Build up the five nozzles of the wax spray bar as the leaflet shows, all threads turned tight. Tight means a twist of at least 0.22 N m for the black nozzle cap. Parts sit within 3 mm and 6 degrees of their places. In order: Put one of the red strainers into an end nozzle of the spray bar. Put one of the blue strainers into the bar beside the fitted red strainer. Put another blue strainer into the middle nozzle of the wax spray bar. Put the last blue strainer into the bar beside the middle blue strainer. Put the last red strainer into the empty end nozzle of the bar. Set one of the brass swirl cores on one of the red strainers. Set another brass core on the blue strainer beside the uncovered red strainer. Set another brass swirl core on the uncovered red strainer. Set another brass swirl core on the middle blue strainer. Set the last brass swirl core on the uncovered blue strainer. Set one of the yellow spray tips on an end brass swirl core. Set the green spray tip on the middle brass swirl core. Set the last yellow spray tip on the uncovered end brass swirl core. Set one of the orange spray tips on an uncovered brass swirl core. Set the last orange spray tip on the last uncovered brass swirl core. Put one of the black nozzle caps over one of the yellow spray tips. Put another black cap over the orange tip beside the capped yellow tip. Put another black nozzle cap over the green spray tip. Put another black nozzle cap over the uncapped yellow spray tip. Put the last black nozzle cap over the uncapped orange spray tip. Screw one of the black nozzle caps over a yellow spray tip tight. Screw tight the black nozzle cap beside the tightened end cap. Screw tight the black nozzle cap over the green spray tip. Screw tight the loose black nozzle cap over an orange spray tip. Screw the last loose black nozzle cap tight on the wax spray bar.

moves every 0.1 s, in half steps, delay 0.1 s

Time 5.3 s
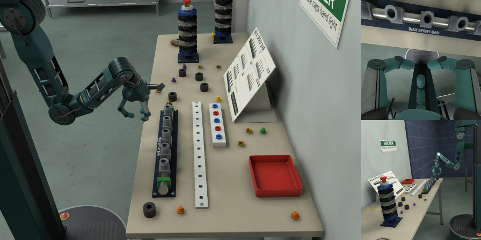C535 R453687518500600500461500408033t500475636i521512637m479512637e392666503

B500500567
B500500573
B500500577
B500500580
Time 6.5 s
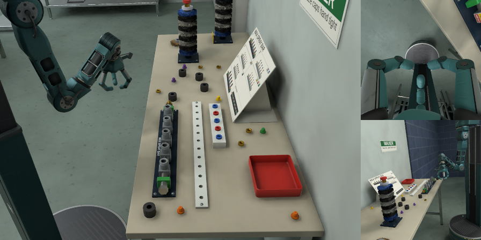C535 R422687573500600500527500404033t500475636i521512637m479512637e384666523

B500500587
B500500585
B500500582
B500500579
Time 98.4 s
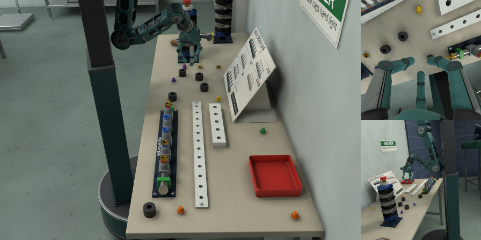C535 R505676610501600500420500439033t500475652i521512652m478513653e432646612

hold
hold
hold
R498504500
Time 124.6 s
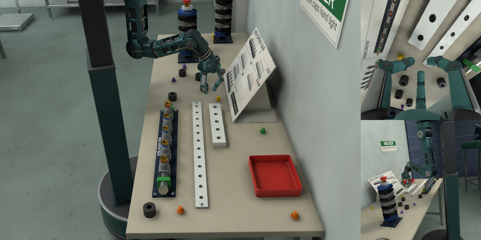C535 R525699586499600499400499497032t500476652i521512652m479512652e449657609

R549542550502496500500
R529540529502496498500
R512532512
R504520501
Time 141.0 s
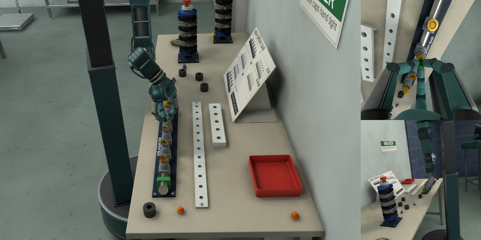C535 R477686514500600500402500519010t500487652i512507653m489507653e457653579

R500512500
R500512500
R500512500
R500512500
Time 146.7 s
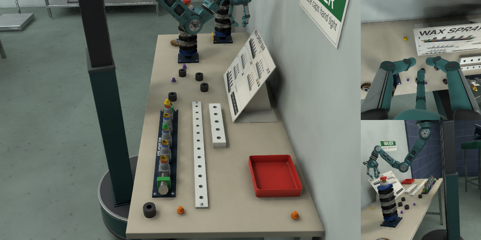C535 R569651657509599492443499418026t500479652i519511653m481511653e507637628

R543574564501480496500
R527588538501484496500
R516584520501488496500
R507564507
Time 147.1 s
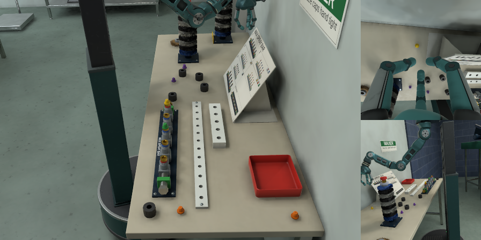C535 R578664671511599493455499411026t500479652i519511653m481511653e509633633

R502544500500496498500
R502522498
R502510500
R502502500502500500500
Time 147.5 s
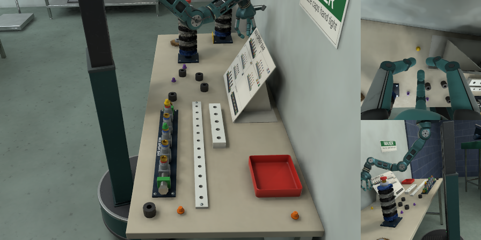C535 R579674672513599493459499409026t500479652i519511653m481511653e508635632

hold
hold
R500502500
R500514500e500514500
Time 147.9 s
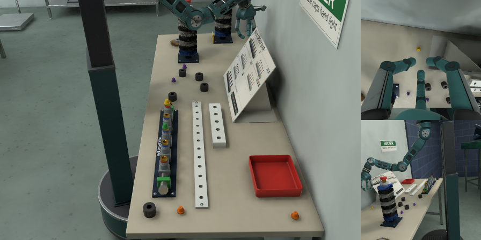C535 R579674672513599494459500409026t500479652i519511653m481511653e508635632

R498528500e500530500
R498542500e500542500
R500550500e500544500
R500554500e498546500
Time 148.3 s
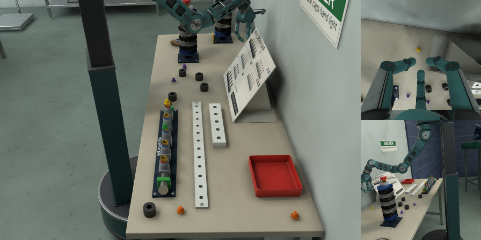C535 R579679672513599494459500409026t500479652i519511653m481511653e507640631

R500548500e500544500
R500544500e500544500
R500542500e500544500
R500542500e500544500
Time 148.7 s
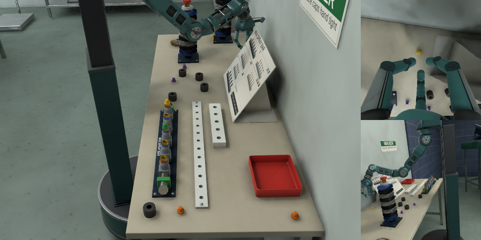C535 R579690672513599494459500409026t500479652i519511653m481511653e507650631

R500542500e500544500
R500544500e500544500
R500546500e500544500
R500544500e500544500
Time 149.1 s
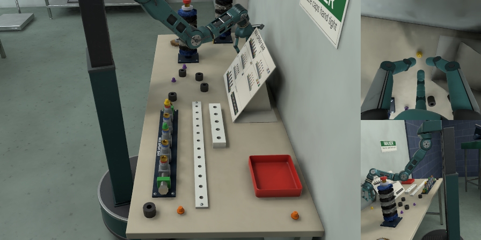C535 R579699672513599494459500409026t500479652i519511653m481511653e507659631

R500542500e500544500
R500540500e502544500
R500532498e502542502
R500518500e502528502
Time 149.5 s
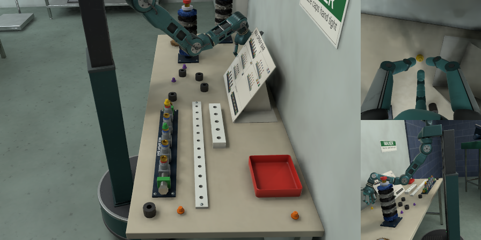C535 R579708672513599494459500409026t500479652i519511653m481511653e507668631

hold
hold
hold
hold
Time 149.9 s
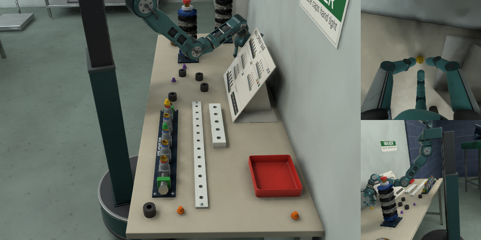C535 R579710672513599494459500409026t500479652i519511653m481511653e508671632

R500514498
R498524498
R498534498
R498534500
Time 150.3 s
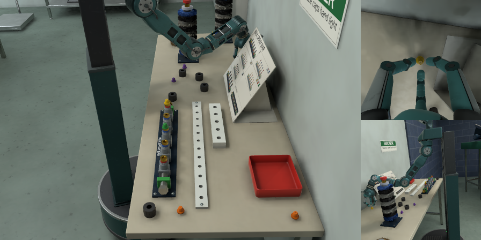C535 R579712672513599494459500409026t500479652i519511653m481511653e507672631

R498528500
R500518500
hold
hold
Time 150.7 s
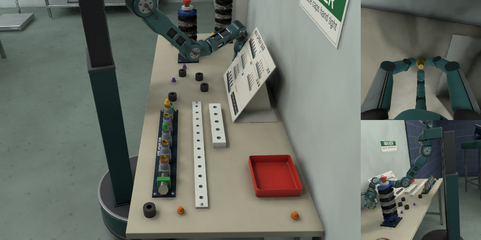C535 R579718672513599494459500409026t500479652i519511653m481511653e506673631

hold
Rt500505500i495497500m505497500
hold
Rt500505500i495497500m505497500
Rt500505500i495497499m505497499
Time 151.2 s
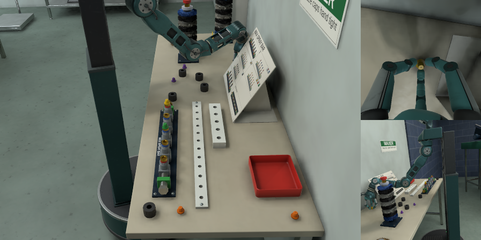C535 R579718672513599494459500409019t500482652i516509653m484509653e506673631

Rt500505500i495497500m505497500
Rt500501500i497498500m505497500
Rt500502499i497498498m502499499
Rt500506497i492495495m507496495
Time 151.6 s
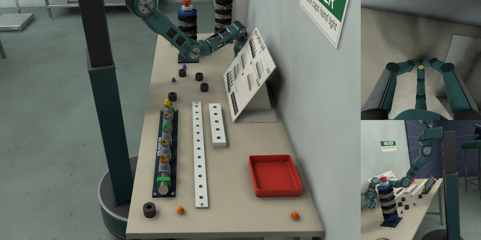C535 R579718672513599494459500409012t500486653i513507654m488507653e506673631

Rt500511495i487492492m512493492
Rt500512494i486492491m513492491
R496494501m513492492
R493482505500502500500t500510495
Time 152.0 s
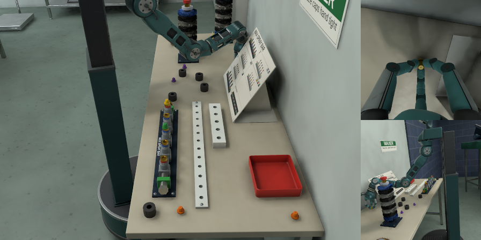C535 R579718672513599494459500409010t500487652i512507652m489507652e506673631

R478458512500510498500i486492492
R457432522501524496500
R439416512501538496500
R432412493501550496500
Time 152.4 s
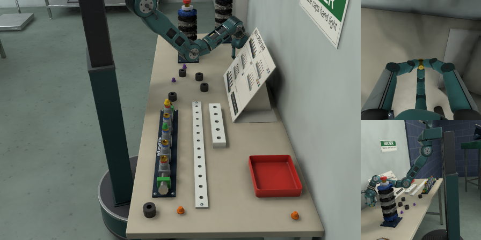C535 R575710674514599494452501412010t500487652i512507652m489507652e503674632

R436420460501554496500
R449436429503552495500
R465452402502544498500
R478462382502538500500
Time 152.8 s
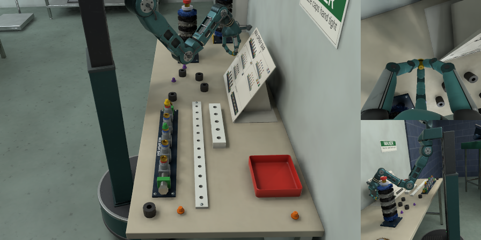C535 R562694667515598491425505434010t500487652i512507652m489507652e496678633

R488470368500534500500
R493478363500528502500
R497484361500522502500
R498488360502518502500
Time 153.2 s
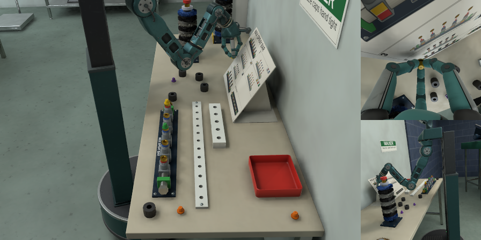C535 R558687642513599490411507454010t500487652i512507652m489507652e495682624

R500492360502516502500
R499494362501514504500
R499496362501512504500
R497498365502510502500
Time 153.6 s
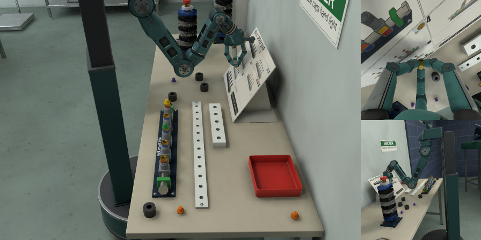C535 R558685614511599491407507465010t500487652i512507652m489507652e496683610

R495500365502510502500
R493500363503508504500
R491500364503508504500
R487500364500508502500
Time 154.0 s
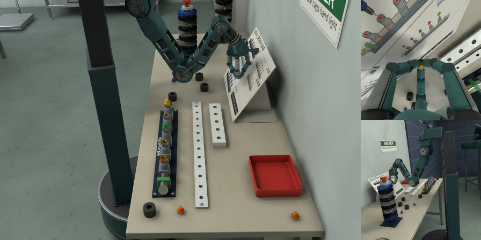C535 R556685586508599492404506472010t500487652i512507652m489507652e497682596

R483502365500508502500
R479502366502508502500
R474500369503508504500
R468500370501508504500
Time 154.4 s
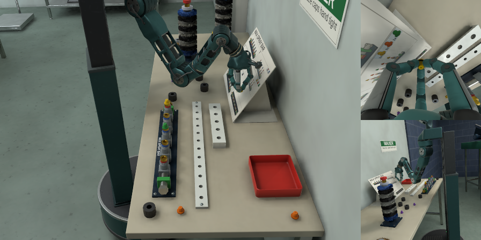C535 R553685558506600494403505477010t500487652i512507652m489507652e496679581

R462500371501508504500
R454500372502508502500
R446498375502508502500
R439498379500510502500
